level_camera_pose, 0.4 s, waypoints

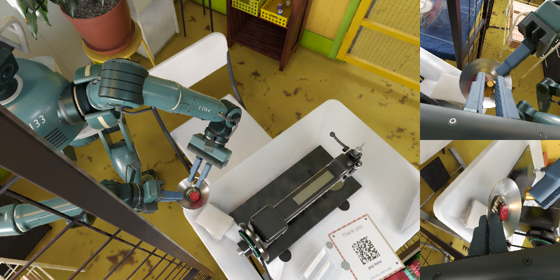R -153 861 241, 75 65 15, 63 -76 14, 3. L -96 811 272, -45 59 -67, -83 0 56, 16. Camera 1768, -6 90 44, 100 7 0
R462715310575565515563424514003 L476703318455559433417500556016

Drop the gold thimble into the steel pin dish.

R462715310575564515563423514000 L474704317455559433417500555009
